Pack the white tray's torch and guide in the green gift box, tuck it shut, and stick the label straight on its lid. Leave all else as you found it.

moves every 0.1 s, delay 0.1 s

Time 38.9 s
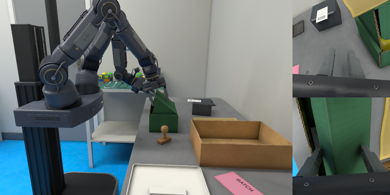C514 R517572499532595498595468495071e459463458 L510568544586550489464545418022e458465526

R492507501500500510522 L522503507514509496500e510516489
R491507500501500515500 L525504505514509495500
R490507500501500517524 L528504503515509495500
R489507500501500517500 L529504504514509495500
R488508501501500515500 L528504504514510494500
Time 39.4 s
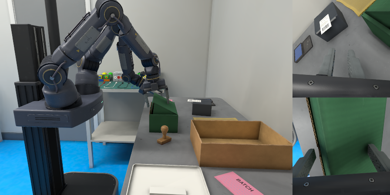C514 R513574499516599499598484494099e463467454 L522571548587547488456567440022e463473521

R489508501501500513500 L528504504515510494500
R492507501501500510500 L527503503514509494500
R494506500501500507500 L527503503514509494500e511524492
R496505500501500506500 L527504503514510494500e511525493
L528504504515510495500e511525495
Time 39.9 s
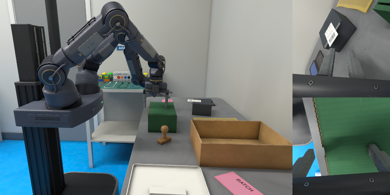C514 R510577499498600500600502494099e468473452 L538573550589542483455583468022e469484518

L528504504515509495500
L528504503514509494500
L527505503514509494500
L523504503512508495500
L516502502509506497500
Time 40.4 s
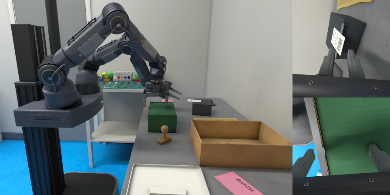C514 R510577499496600501600504494099e468474452 L553576552590538478461592499022e475497517

L509500501505504498500
L503499501502501499500
hold
hold
R496496500500500502493 L503507499
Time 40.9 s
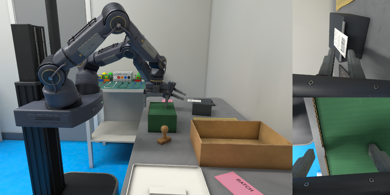C514 R510577499496600501600504494099e468474452 L558577552590537476464593510022e477501517

R497490500 L508513497
R503482500500500501493 L513512496
R509477499 L517505495500501500497
R517479499500500498493 L515501496
R524483499500500497493 L511499496500500500500
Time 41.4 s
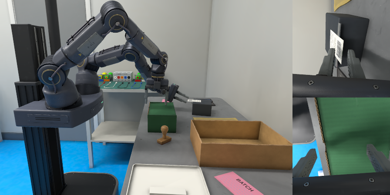C514 R511571499495600501600505494092e467472451 L564581551589537476464593510022e479505518

R527485498499500497493 L506498498500499500493
R527486498499500497493 L503498499500500500493
R522489498500500498493 L501498499500500500494
R516492499500500498493 L500498500500500500495
R508495499500500499493 L499499500500500500497
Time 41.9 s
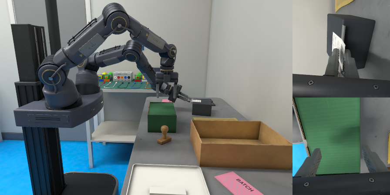C514 R524564498499600500600501494074e469474453 L567581550589538476464593510008e479505519

R502498500500500499493 L499499500500500500497
R499500500500500500493
R499499500500500500493
R499499500500500500493
R499499500500500499493 L499499500
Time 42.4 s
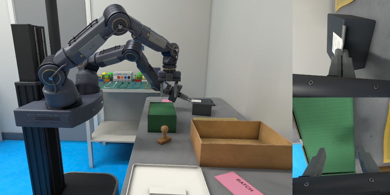C514 R527563498500600500600500494057e469475453 L567581550589538476463593510000e479505519

R499500500500500499493 Le500505498
R499499500500500500493
R499499500500500500493
R499499500500500500493
R499500500500500500493 L498496500
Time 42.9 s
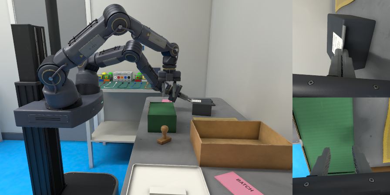C514 R527562498500600500600500494039e469475453 L567581550589538476463593510000e479505518

R499500500500500500493 L497490500
R499499500500500500493 L494481500
R499499500500500500493 L492472499
R499499500500500500493 L488470495500499499500
R499500500500500500493 L482475487
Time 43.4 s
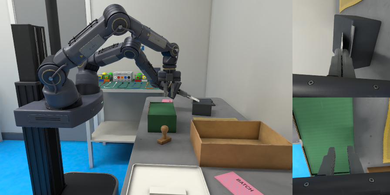C514 R527562498500600500600500494022e469475453 L566574550589538476463593510000e477499518

R499499500500500500493 L474484478500497500500
R499499500500500500494 L467493469500496500500e469489467
R499499500500500499496 L462498463500496500500e463495461
R499500500500500499497 L460501461500496500500
L458501459500495500500
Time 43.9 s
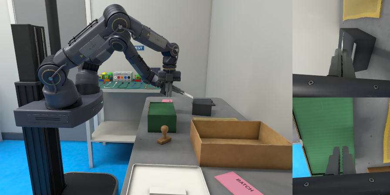C514 R527563498500600500600500494005e469475453 L552567537591538481463593508000e463491504

R499499500 L458501460500495500500
L458501459500495500500
L458500460500495500500
L458500460500495500500
L459500460500495500500
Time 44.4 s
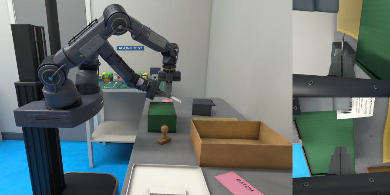C514 R527563498500600500600500494000e469475453 L530567515592538489463593505000e434490486

L463501463500496500500e436510487
L470500471500497500500e452507495
L480500481e468504498
Le485502499
L498500499
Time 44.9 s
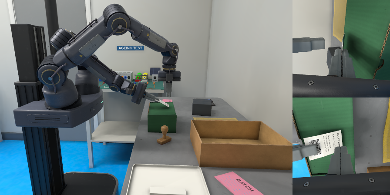C514 R527562498500600500600500494000e469475453 L513568498593538495463593502000e404494479

hold
hold
Le504496501
Le508490503
L500499501e512487505
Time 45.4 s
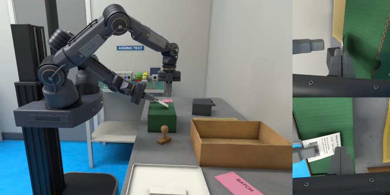C514 R527562498500600500600500494000e469475453 L513568498593538495462593502000e404494479

R497501500 L500501501e512490504
R494505500500499501500 L499506500e509500500
R494510500 L499511500500499500500e507508497
R496516500 L499514501e505512495
R498520500 L499512501e505512496
